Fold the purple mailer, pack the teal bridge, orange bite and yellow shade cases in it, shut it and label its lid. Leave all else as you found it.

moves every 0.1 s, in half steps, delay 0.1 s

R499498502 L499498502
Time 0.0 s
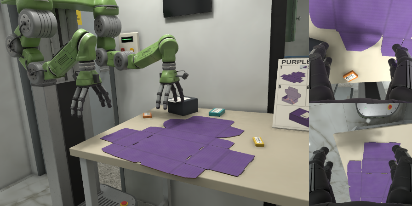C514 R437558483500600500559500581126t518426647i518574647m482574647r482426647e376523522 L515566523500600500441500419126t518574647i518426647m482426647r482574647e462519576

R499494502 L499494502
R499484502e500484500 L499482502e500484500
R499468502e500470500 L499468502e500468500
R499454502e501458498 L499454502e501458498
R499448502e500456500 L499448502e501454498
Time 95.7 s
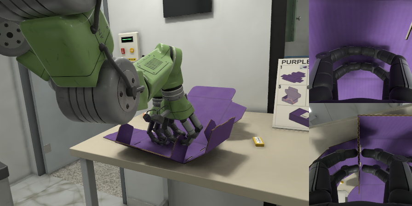C514 R518572423517597520423500564008t519487630i518511630m482511631r482488631e479518340 L503591464501600501425500566000t518507628i518495628m482494628r482507628e437522426

R530436533499500502500i500505500 Lt500485491i500521485m500521485r500478485
R546450551 Lt500485491i500522485m500521485
R555466562499502502500
R560480566
R563492568t499500501
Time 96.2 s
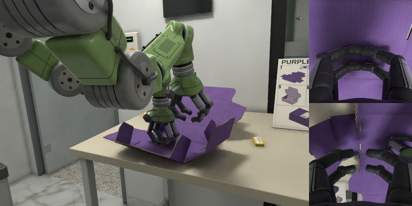C514 R528559435516597520424500565020t519482630i518518630m482518631r482482631e485516353 L504591464501600501425500566000t518505627i518495627m482496628r482506628e437521426

R563500568500502500500
R562506566
R562508566500502500500
R560516566
R554524561
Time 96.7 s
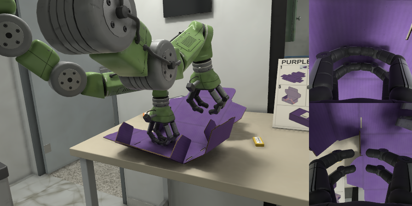C514 R545559452516597518425500566020t518482631i518518630m482518631r482482631e497512373 L504591464501600501425500566000t518505627i518495627m482496628r482506628e437521426

R533518538
hold
hold
hold
hold
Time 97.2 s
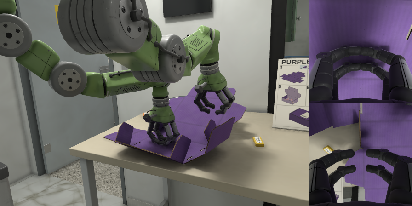C514 R550562458516597519425500566020t518482631i518518630m482518631r482482631e502510381 L504591464501600501425500566000t518505627i518495627m482496628r482506628e437521426

hold
R502504504
R503506505
hold
hold
R502526504499502502500
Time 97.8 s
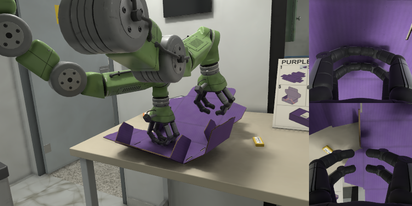C514 R550563459516597519425500566020t518482631i518518630m482518631r482482631e502510381 L504591464501600501425500566000t518505627i518495627m482496628r482506628e437521426

R502548504t500503500i500497500m500497500r500503500
R500548503t500505500i500495500m500495500r500505500
R499534504m500495500
R499518504t500504500i500495500m500495500r500505500
Rt500503500i500495500m500495500r500505500
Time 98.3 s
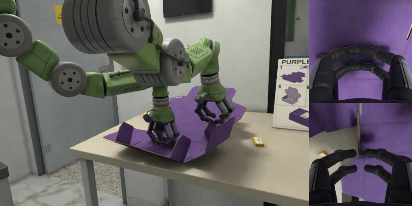C514 R550571459516597518425500566012t518486631i518514631m482514631r482486631e502512382 L504591464501600501425500566000t518505627i518495627m482496628r482506628e437521426

Rt500503500i500495500m500495500r500505500
Rt500504500i500495500m500495500r500505500
Rt500504500i500495500m500495500r500505500
Rt500504500i500495500m500495500r500505500
Rt500502498i500496498m500496498r500504498
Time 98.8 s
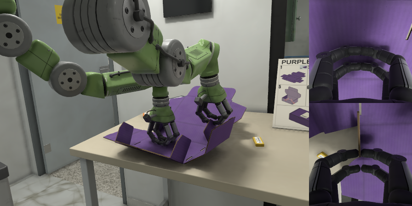C514 R550572459516597518425500566001t518491631i518508631m482508631r482493631e502512382 L504591464501600501425500566000t518505627i518495627m482496628r482506628e437521426

R499502502t500508494i500487491m500488491r500512491
R494500495503500497500t501513489i500479483m500480483r500520484
R486496486505500494500t501515488i500478482m500478482r500521482
R478494474509500492500t500516488i500477482m500478483r500522483
R470496464512500489500t499515489r500522484
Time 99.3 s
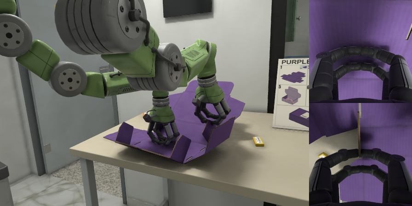C514 R548571457519596521425500566000t519492630i518506630m482505629r482495629e500514378 L504591464501600501425500566000t518505627i518495627m482496628r482506628e437521426

R467502462513500488500
R467508465512500489500
R472514468511500491500
R475518471511500491500
R478520476506500492500
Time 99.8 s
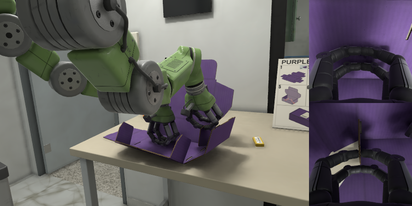C514 R540572448529590533425500566000t517492630i518506631m482505629r482495629e489520360 L504591464501600501425500566000t518505627i518495627m482496628r482506628e437521426

R483520483505498494500
R491518492
R497516497500500500500 L494520498
R500514500 L494496498
L494468498497498500500
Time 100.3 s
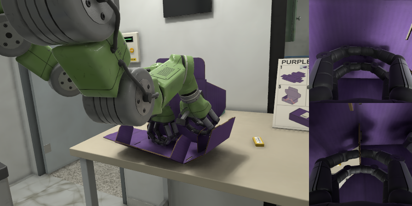C514 R537574445532587537425500566000t517492630i518506630m482505629r482495629e485522352 L503591463500600501425500566000t518505628i518495628m482496628r482506628e437521426

L494442498497494495500t500485490
L491430495493486489500m500521485
L486432491489476483500
L484434491482468477500i500523483
L481434495479462475500
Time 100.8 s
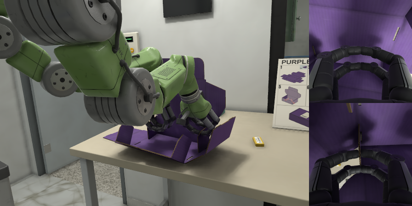C514 R538575445532587537425499566000t517492630i518506630m482505629r482495629e485522352 L501576462511599495417512555000t518505629i518495629m482496629r482506629e431521424

L480434496481462473500
L478436495481462473500t500487491i500520485m500518486r500481486
L478440495478462476500t500492494i500515490m500513491r500487491
L482458500469464487500t500496496i500509494m500507495r500493495
L488478505459468499500t500501499i500502498m500500499r500499499
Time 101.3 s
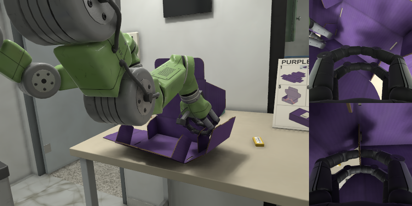C514 R538575445532587537425500566000t517492630i518506630m482505629r482495629e485522352 L497559460537592485410539519000t518505630i518495630m482496629r482506629e419520420

L491490508452470507500t500502500i500500499m500498500r500501500
L491492508450470507500i500499500r500501500
L488492508451468506500
Rt501515490i499476481 L488492508454468505500
L489492509454470505500t500494496i500509494m500509494r500491494
